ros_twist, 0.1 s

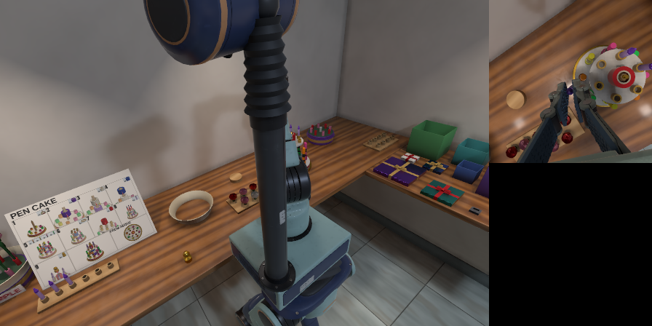R 521 -376 259, 29 -11 -95, -34 -94 0, 10. Base. Camera -355 355 773, 72 -44 -53, -57 -81 -11

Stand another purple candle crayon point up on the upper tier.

twist: {linear: {x: 0.014, y: -0.219, z: 0.011}, angular: {x: 0.03, y: -0.01, z: -0.30}}
gripper: {position: 0.000}
cmd_vel: {linear: {x: 0.000, y: 0.000}, angular: {z: 0.00}}
